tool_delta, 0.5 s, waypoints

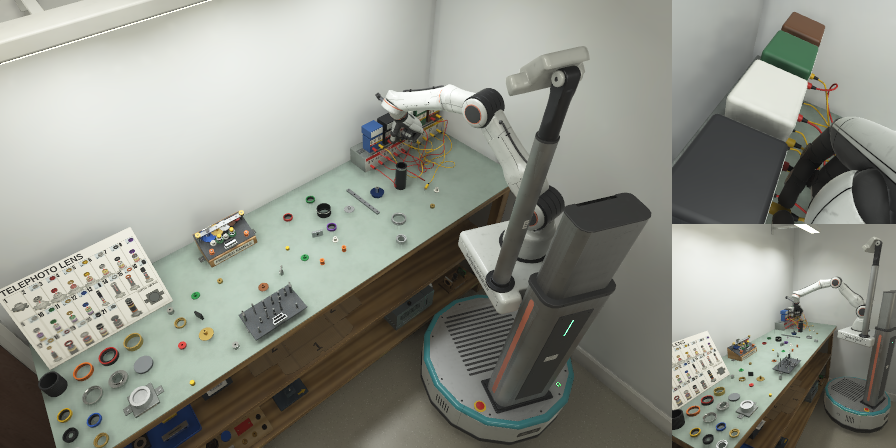R 201 1182 1627, -26 96 9, 84 17 52, 0, tips 25 54 154, 27 80 156, 9 64 89, -14 62 80, -31 59 72. Base. Camera 2110, -5 72 69, 100 7 0

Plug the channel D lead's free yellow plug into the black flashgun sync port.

R509499502500501500500t500504498i500496498m500500500r500499500l500500500 B500500500
